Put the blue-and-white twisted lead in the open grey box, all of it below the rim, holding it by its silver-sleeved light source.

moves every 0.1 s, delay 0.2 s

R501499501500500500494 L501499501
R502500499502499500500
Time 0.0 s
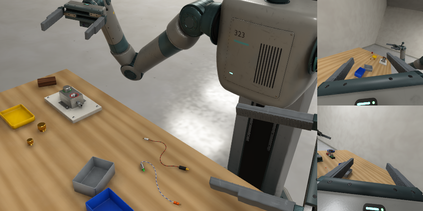C534 R430586475476507403403489523128e474658561 L526585348412507547540459582128e640642338

R504502498504499500491
R508507493509497500500
R512512489515495499487
R517517484522493499500
R522522479526492499487
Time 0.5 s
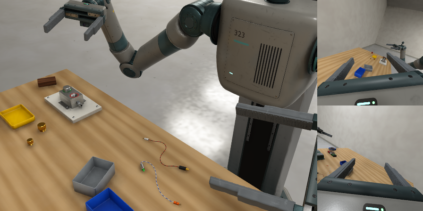C534 R431587473478513403403488520103e473656563 L526585348412507547540459582128e640642338

R528527473528491499500
R533531468528491499486
R536533463527491499500
R537535460524492499500
R534533462520494499486
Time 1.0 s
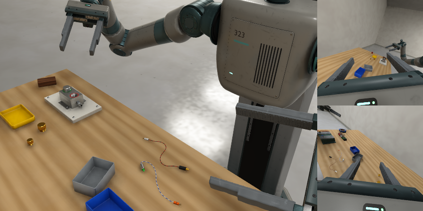C534 R441598462490548413401486503075e462634572 L526585348412507547540459582128e640642338

R529528467515495499500
R523522472511496499500
R519518476509497499500
R517518476509497500488e493387488
R519519474509497500500
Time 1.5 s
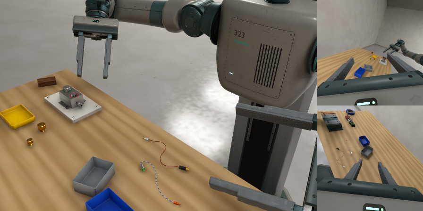C534 R453611447498569428401488492061e451598575 L526585348412507547540459582128e640642338

R522520471508497499500
R524521468508496499487
R530524464509496499500
R536528460511496499490
R544531458511495499500
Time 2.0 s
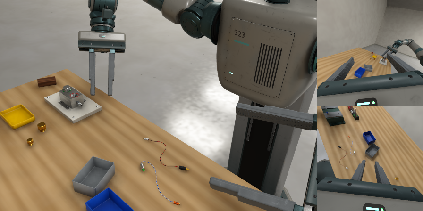C534 R461620436500579438401490487036e448553563 L526585348412507547540459582128e640642338

R548533458511495499500
R548536462511495499500e492482394
R543538466511495499500e490503403
R535542472511496499500e485524418
R527544478510496498500e487531429
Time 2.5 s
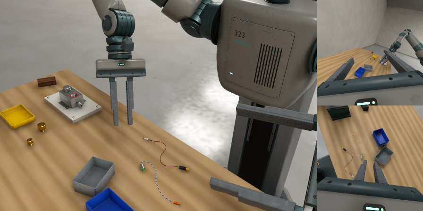C534 R478634420504588454402494479027e445529521 L526585347412507547540459582128e640642338

R520543484509497498500e491529440
R515539488508497499500e496523449
R510530492506498500500e498519463 L501499501
R508521495504498500500e497517476
R504511498e497512488
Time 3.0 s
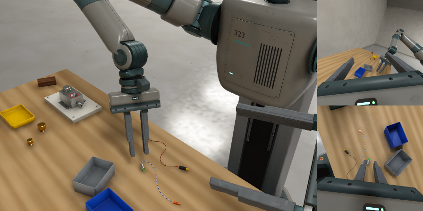C534 R487651411508594468403499474027e441538491 L526585347412507547540459582128e640641338

R502505500e498507495
Re499503498
hold
hold
hold
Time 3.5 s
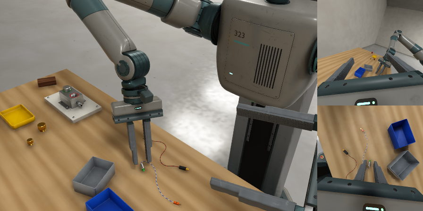C534 R489656410508595470404500473027e440542484 L526585347412507547540459582128e640642338

hold
R500499502
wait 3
R500499501500500500496
R501501501500499500500
R501503501500497499500
R501506501500495499500
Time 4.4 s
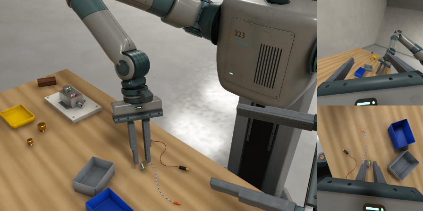C534 R489656410508595470404500473023e440542485 L526585347412507547540459582128e640642338

R501507501500495499500
R501507501
R501507501
R500507501
R500507501
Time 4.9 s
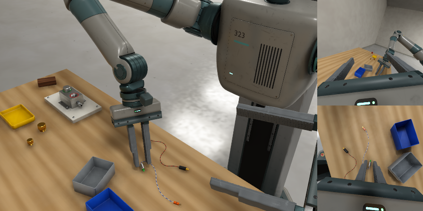C534 R489658410511595471405501468023e439544484 L526585347412507547540459582128e640642338

R500506501
R501506501
R501506501
R501507501
R500507501
